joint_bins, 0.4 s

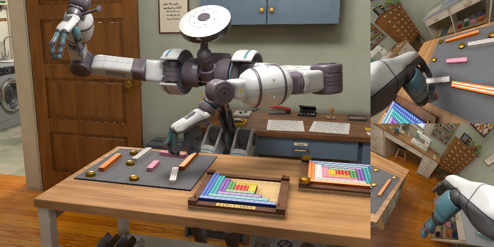R joints 131 70 -51 110 -96 103 -144, 632 -406 1258, 0 0 -100, 100 0 0, 119, tips 21 -14 152, 30 130 154, 6 130 155. L joints 132 58 -99 103 92 -48 5, 785 212 937, 2 -3 -100, -75 66 -3, 11, tips 24 -36 133, 26 -80 135, 9 -54 92. Torso joints 332. Base. Camera 2043 883 1383, -86 -45 -23, -46 89 -1

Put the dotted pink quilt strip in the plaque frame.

130 127 129 127 128 129 128 255 128 128 128 128 128 128 128 128 128 120 107 137 121 160 123 70 24 128 128 128 128 128 128 128 128 128 125 128 128 128
